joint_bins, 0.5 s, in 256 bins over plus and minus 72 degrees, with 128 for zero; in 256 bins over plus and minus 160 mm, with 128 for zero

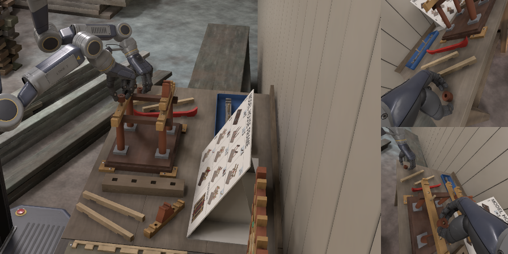R joints 42 40 -77 106 39 -73 4, 451 -42 220, 0 0 -100, 70 71 0, 18, tips 15 29 124, 24 62 125, 6 63 125, -10 43 56, -22 42 51. L joints 75 20 -44 66 51 -71 -80, 424 395 21, 0 0 -100, -82 57 0, 40, tips 15 -19 124, 23 -74 125, 7 -75 125, -10 -40 66, -21 -39 60. Torso joints 703. Base. Camera 811 -1498 1026, -8 85 -52, 99 11 3

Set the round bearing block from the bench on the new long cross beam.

131 125 124 125 126 133 126 7 128 128 128 128 128 128 128 128 128 128 128 128 128 128 128 128 128 128 128 128 128 128 106 128 128 128 128 128 128 128 128 128 128 128 128 128 128 128 129 128 128 128
